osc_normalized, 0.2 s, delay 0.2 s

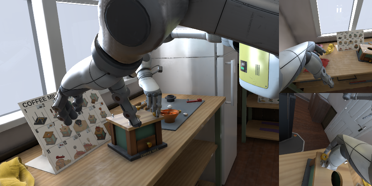R 456 -142 158, 0 0 -100, -25 97 0, 14, tips 15 30 134, 16 71 136, 7 48 67, -11 46 60. L 582 418 343, -9 -50 -86, -94 33 -10, 104, tips 9 10 133, 25 -112 135, 6 -113 135, -11 -113 131. Base. Camera 515 845 473, 0 -97 -23, -100 2 -8

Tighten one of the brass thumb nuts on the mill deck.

[-0.001, 0.003, 0.007, 0.001, 0.009, 0.706, 0.64, 0.003, 0.013, 0.007, 0.000, 0.000, 0.000, 0.000, -0.007, 0.034, 0.000, -0.012, 0.029, 0.002, 0.002, -0.002, 0.000, 0.000, 0.000, -1.00, 0.000, 0.000, 0.000, 0.000, 0.000, 0.000, 0.000, 0.000, 0.000, 0.000, 0.000, 0.000, 0.000, 0.000, 0.000]
